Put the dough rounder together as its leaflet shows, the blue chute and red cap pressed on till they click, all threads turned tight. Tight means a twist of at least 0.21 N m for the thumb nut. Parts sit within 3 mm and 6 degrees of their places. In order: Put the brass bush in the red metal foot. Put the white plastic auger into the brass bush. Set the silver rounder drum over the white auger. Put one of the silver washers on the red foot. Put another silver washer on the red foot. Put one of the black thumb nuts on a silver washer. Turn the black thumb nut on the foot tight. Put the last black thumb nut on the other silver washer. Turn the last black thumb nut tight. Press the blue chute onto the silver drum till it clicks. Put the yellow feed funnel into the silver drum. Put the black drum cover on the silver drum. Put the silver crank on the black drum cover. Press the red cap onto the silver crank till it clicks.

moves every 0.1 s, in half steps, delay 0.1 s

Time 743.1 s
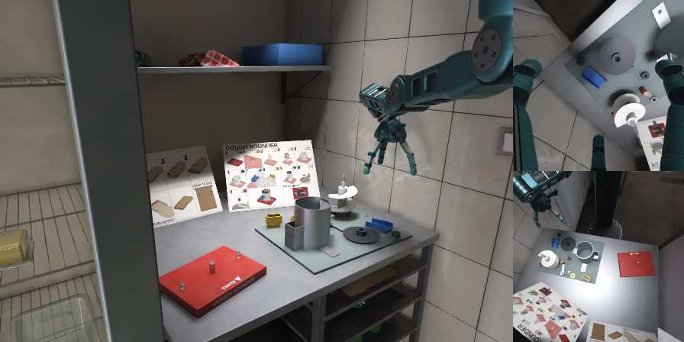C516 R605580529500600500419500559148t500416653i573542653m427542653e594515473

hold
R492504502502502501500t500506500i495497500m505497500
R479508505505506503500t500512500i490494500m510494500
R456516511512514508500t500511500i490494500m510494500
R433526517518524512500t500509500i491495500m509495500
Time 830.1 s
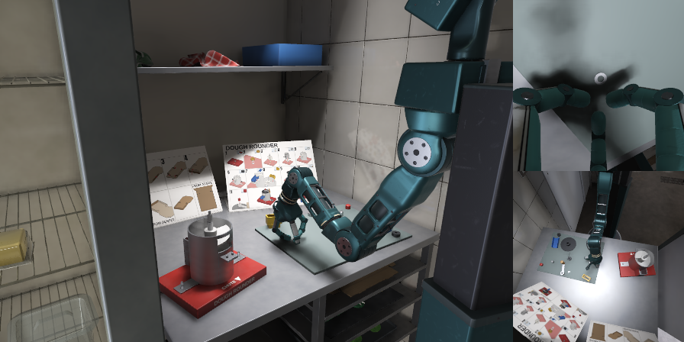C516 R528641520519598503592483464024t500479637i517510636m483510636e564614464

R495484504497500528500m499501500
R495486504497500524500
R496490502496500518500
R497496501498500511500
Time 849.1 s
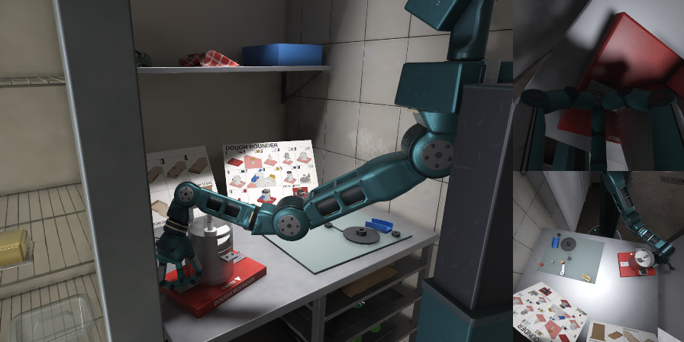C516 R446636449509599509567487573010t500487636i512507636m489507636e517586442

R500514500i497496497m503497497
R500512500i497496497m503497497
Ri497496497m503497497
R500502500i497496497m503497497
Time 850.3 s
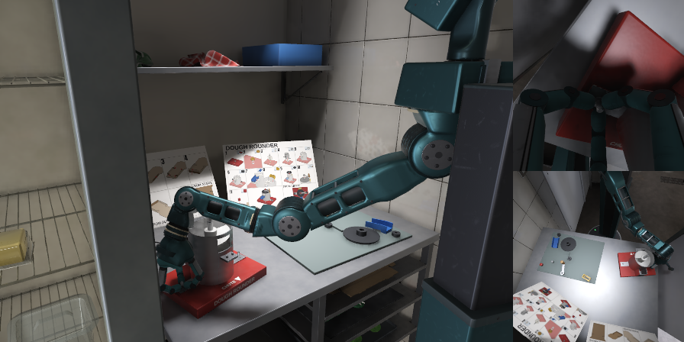C516 R446639449509599509567487573012t500485636i512507636m488507636e517586442

Rt500495500
hold
hold
hold
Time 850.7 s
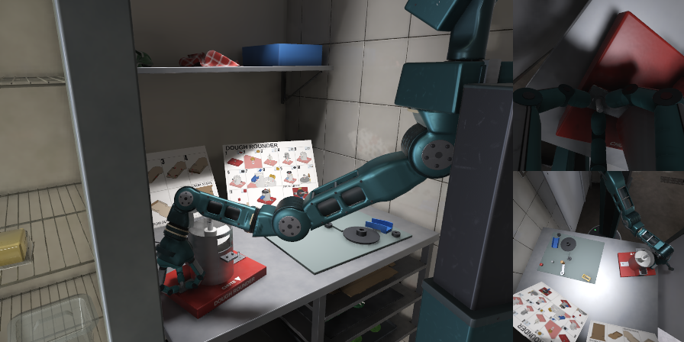C516 R446639449509599509567487573023t500480636i517510636m483510636e517586442

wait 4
R501478498
R499454497
R497434498501500503500
R498428499498500503500
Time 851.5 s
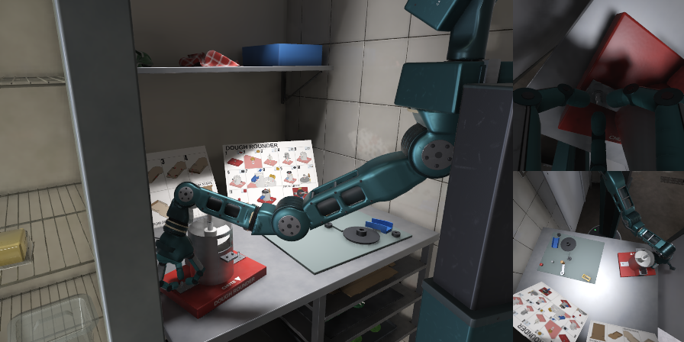C516 R446633448508599509567488573023t500480636i517510636m483510636e516585442

R500436500
R499450502499500502500
R500474500
hold
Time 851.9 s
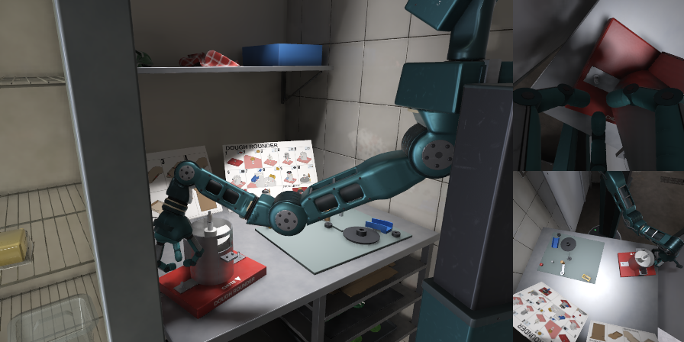C516 R445620448506599508568490573023t500480636i517510636m483510636e515582443

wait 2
Rt500498503i502501503m497501503
Rt500484512i514508512m486508512
Rt500464517i534520518m466520518
Rt500446513i548527513m453527513
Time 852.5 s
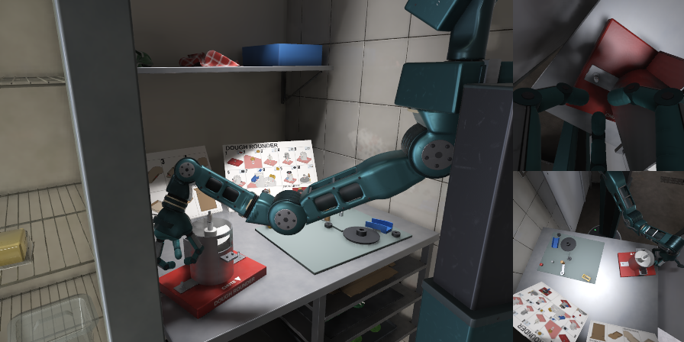C516 R445620448506599508568490573042t500470645i525515645m475515645e515582443

Rt500455504i541524503m459524503
Rt500473497
Rt500490497
hold
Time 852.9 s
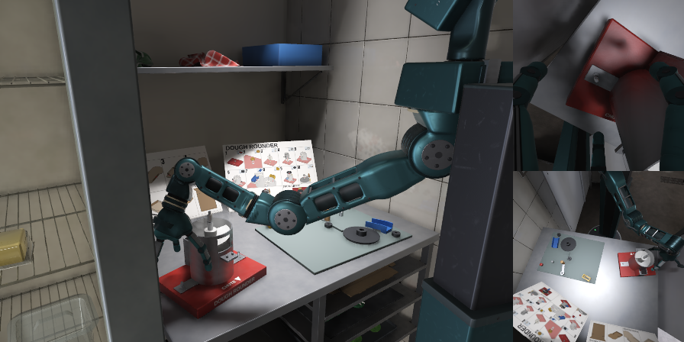C516 R445620448506599508568490573148t500418653i571541653m429541653e515582443

hold
hold
R500484500t500502500i499500500m501499500
R500464500502500501500t500510500i494497500m506497500
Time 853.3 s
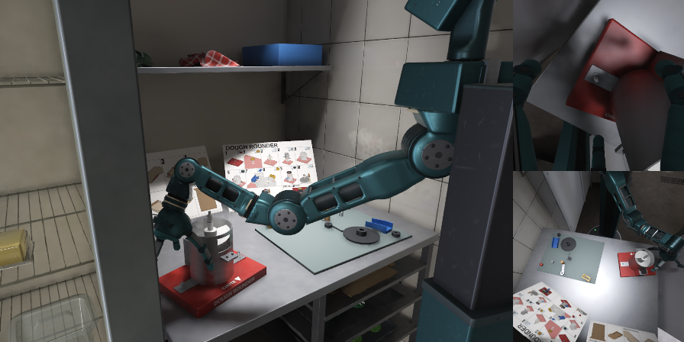C516 R446620448506599508568490573148t500416652i572542653m427542652e515582443

R502438501504502505500t500513500i490494500m510494500
R509420505503504507500t500511500i490494500m510494500
R523406521503512507500t500507500i491495500m510494500
R535408542501522505500t500505500i491495500m510494500
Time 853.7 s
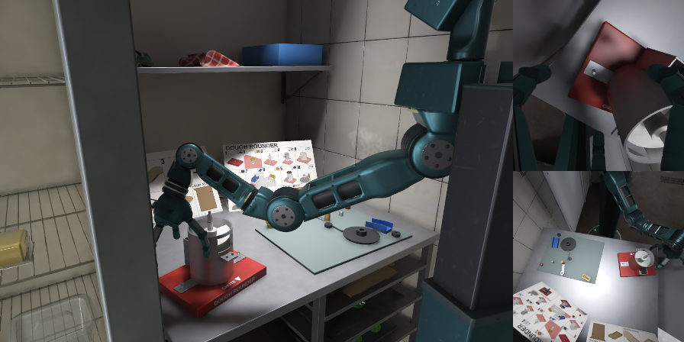C516 R447605449503599510570491571125t500430652i562536653m439536653e513579444

R550430568499534506500t500504500i491495500m510494500
R562460587497542505500t500505500i491495500m510494500
R568486595492546505500t500507500i490494500m510494500
R571500599490548505500t500508500i490494500m510494500
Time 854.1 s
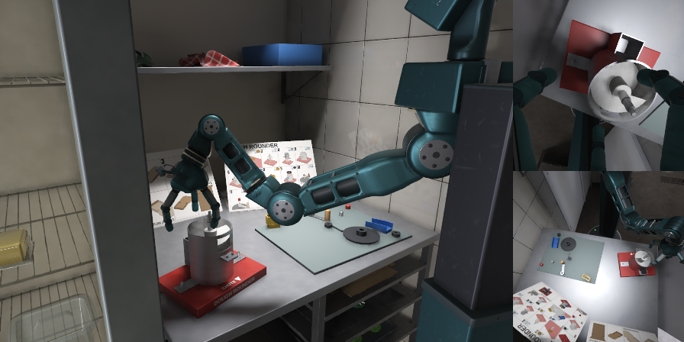C516 R458592464500600509586496550103t500436652i551529653m451528653e518582454

R572512598491546504500t500509500i490494500m510494500
R574518594492542502500t500508500i490494500m510494500
R574524590493536500500t500508500i490494500m511494500
R576530586495532501500t500509500i489494500m509495500
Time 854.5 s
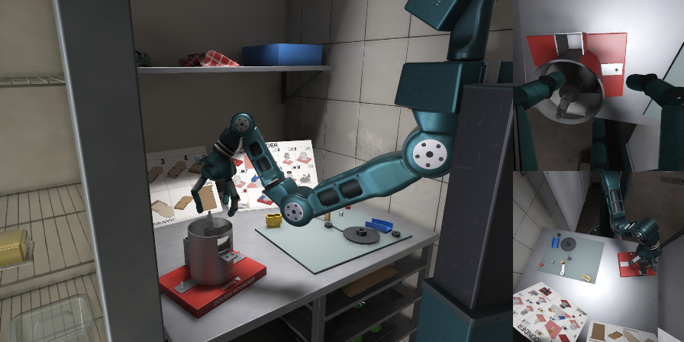C516 R473595485498600501598501520077t500447652i539522653m463521653e529589466

R578534583497528498500t500512500i495497500m505497500
R580536579498524496500t500512500i495497500m503498500
R583538579499522495500t500511500
R585538575499520495500t500502499i494496498m506497498
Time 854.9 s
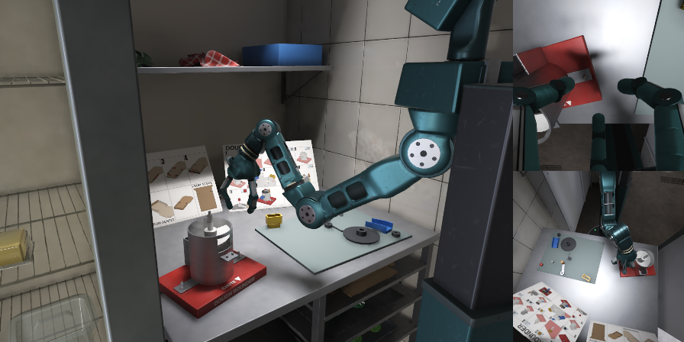C516 R491603503499600499600501499056t500461653i530518653m470517653e541595474

R587538572499518495500t500501500i499500500m501500500
R588536570500516493500t500502500i498499500m502499500
R590536567498516492500t500506499i495497499m505497499
R594536564498516492500t500503500i501501500m499501500
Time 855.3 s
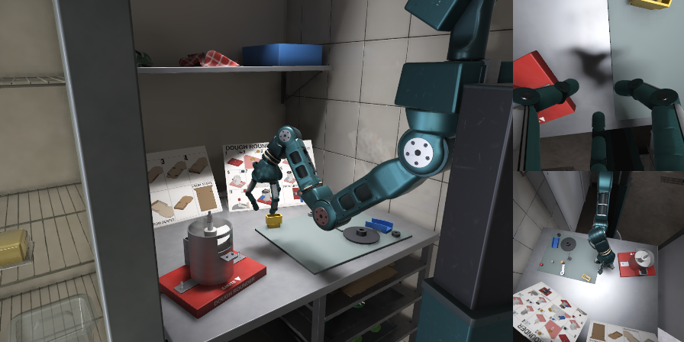C516 R510611518504600497599496486049t500465652i527516652m473516652e553599479

R595536563499518490500
R596534561501520491500t500499501
R597532559500522493500
R598532558499522495500
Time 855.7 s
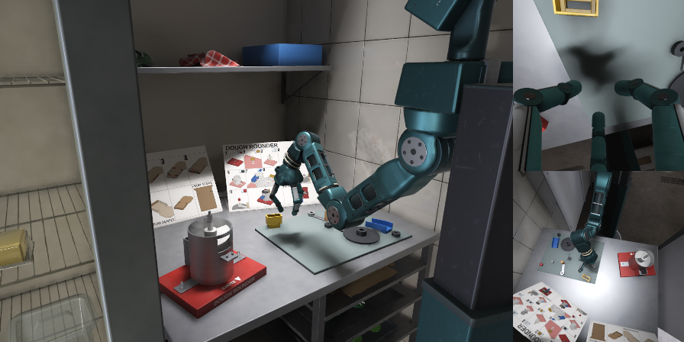C516 R531618532509599495596490472049t500466652i528516652m472516652e564601483

R601532557499524495500
R600530554500526496500
R595528551502526497500
R585526545502524497500
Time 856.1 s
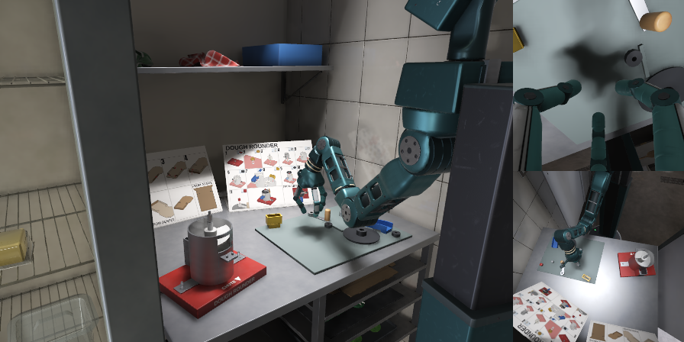C516 R552625544511599492588487455050t500466653i529517652m471517652e575601486

R559524529502518497500
R532522517504510498500
R513514506
hold
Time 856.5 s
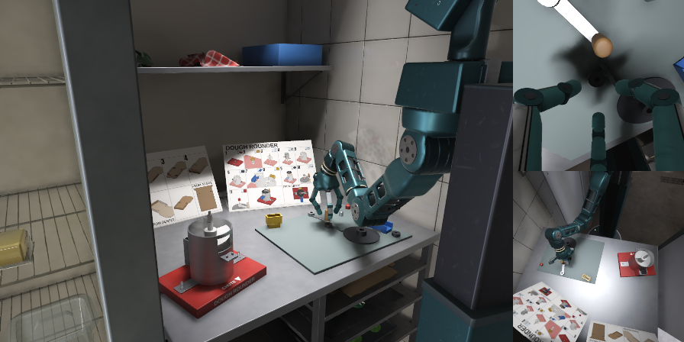C516 R563630550511599492583486445050t500466653i529517652m471517652e580601487

hold
R497518501t500503500i498499500m502499500
R499538502t500505500i496498500m504498500
R499544502t500505500
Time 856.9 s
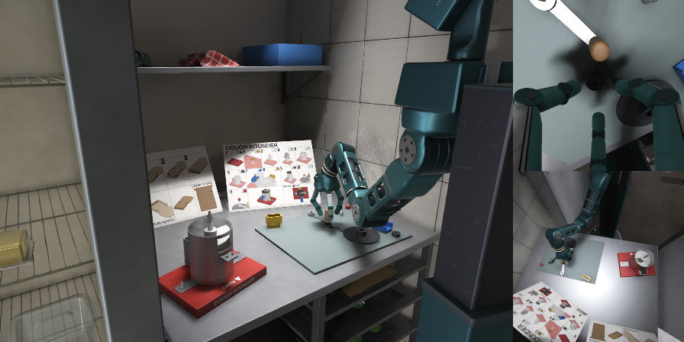C516 R563633550512599492583486445048t500468653i528516652m472516652e580602485

R500538500t500505500i496498500m504498500
R498526499t500504500i496498500m504498500
R498514499t500503499i497498499m503499499
R495506497t500506498i493496498m507496498
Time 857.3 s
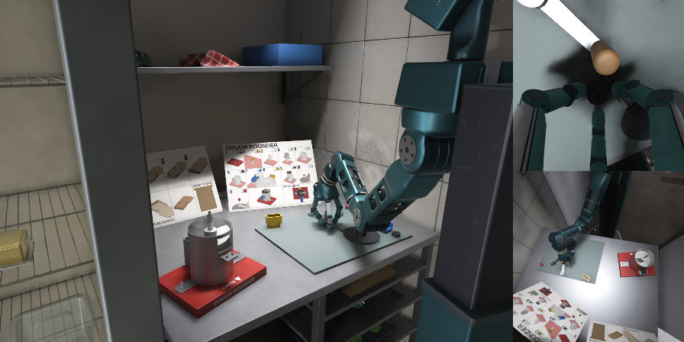C516 R563640550512599492583486445036t500474653i523513652m477513652e580604484

R488502493t500501500i499500500m501500500
R485502491t500503499i495497498m503498499
R483502490t500498501i498499500m498501501
R485504491t500498501i495497499
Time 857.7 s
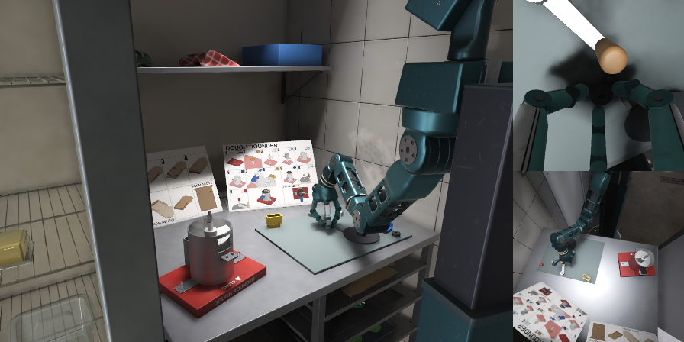C516 R562641549512599493583486445034t500477651i527515653m480511651e579605482

R488508493i492495498
Ri489493497
Ri486492496
Ri485491496
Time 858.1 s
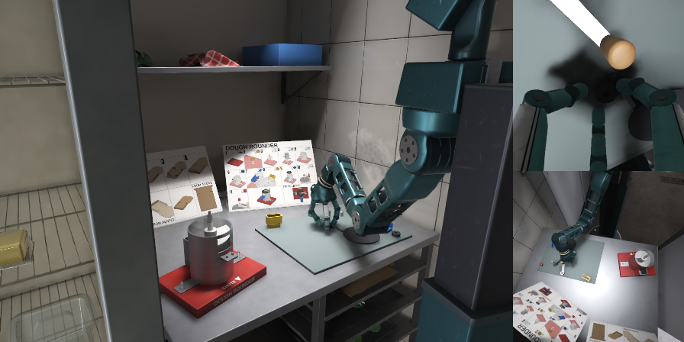C516 R561641548513599494582486445039t500475653i530517654m479512652e578605482

Ri483490495
Rt500503500i491495497m501499501
Rt500505500i494497498m503498501
Rt500505500i495497498m504498500
Rt500505500i495497498m505497500
Rt500505500i496497498m505497500
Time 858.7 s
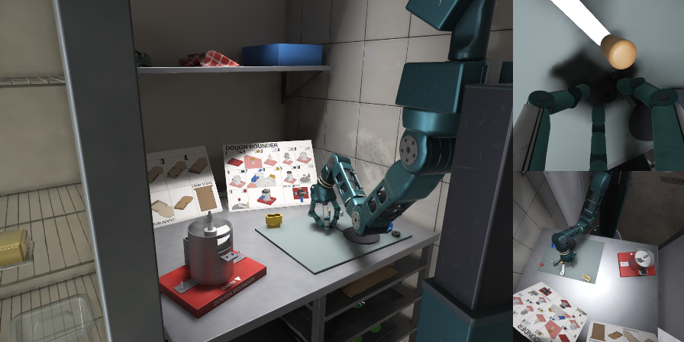C516 R561641548513599494583486445035t500480653i532518654m481511653e578605482

Rt500505500i496498499m505497500
Rt500505500i497498499m505497500
Rt500505500i497499499m505497500
Rt500505500m505497500
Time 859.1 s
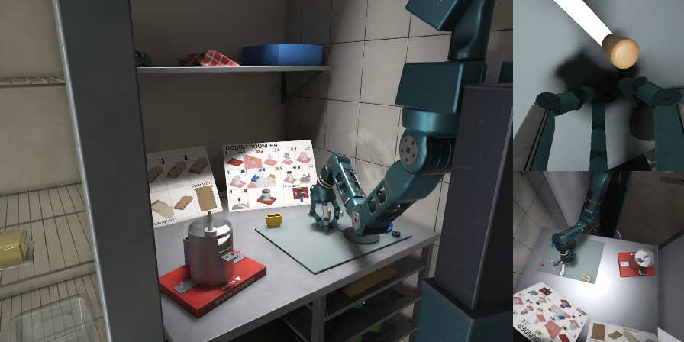C516 R560641548512599493583486445027t500487653i533519653m487507653e578605482

Rt500505500i498499499m505497500
Rt500505499i498499499m505497499
Rt500505499i499499499m505497499
Rt500503498i494497499m504498497
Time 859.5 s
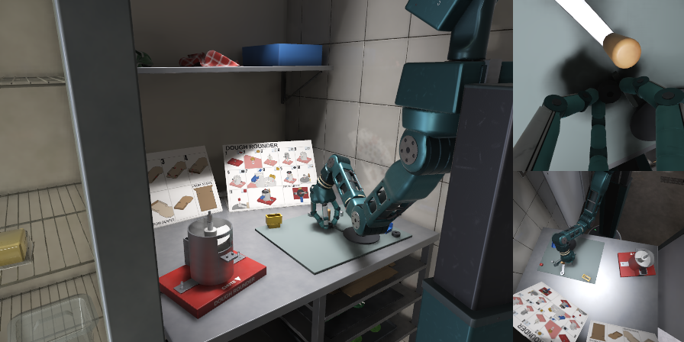C516 R560641548512599493583486445021t500492653i534520653m492504653e578605482

Rt500505497i489494498m508495495
Rt500508495i486492496m511494492
Rm510494493
Rt500507496
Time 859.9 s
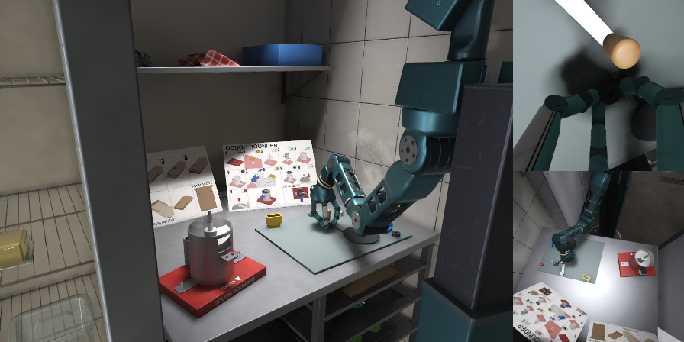C516 R560641548512599493583486445018t500493652i533519652m494504652e578605482

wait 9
R500500500500500500500
hold
hold
hold
R498502499499500502500t500504498i492495498m506497497
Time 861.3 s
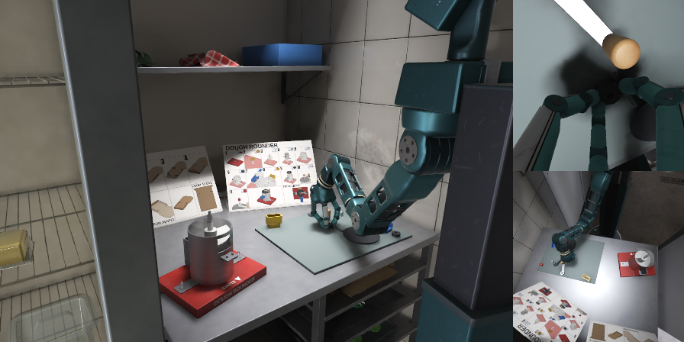C516 R560641548512599493583486445018t500493651i533519652m494504652e578605482

R497502498496500502500t500501500i499499500m501499500
Rt500499500i501500500m499500500
R498502499t500498500i501501500m499501500
R500500500t500498499i502501500m498501499
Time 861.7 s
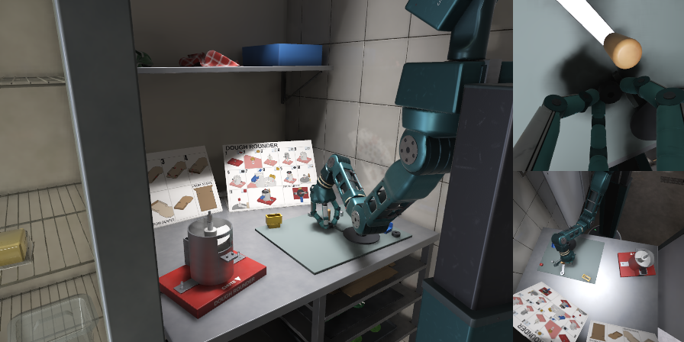C516 R560641548512599492583486446022t500491652i535520652m492504652e578605482

R500496500t500497499i502501500m498501499
Rt500489500i506504500m491505500
R500494500t500486501i505503500m487507501
Rt500488501i502501500
